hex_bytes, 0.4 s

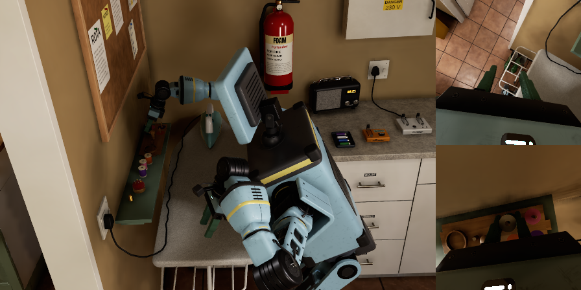R -392 1056 1905, -45 89 1, 1 0 100, 29. L -89 931 1052, -41 90 -10, -25 0 97, 50. Base. Camera 2095, -3 52 85, 100 6 0

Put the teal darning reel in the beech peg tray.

7C37FF87E800800800FF88008008008008008008CA800800800
